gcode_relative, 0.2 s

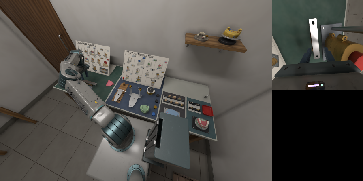R 611 -391 89, 1 19 -98, 6 98 19, 46. Base. Head -74 54. Camera -55 79 733, 17 -57 -80, -96 -28 0

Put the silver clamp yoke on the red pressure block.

G91 G1 X-0.1 Y0.0 Z-11.6
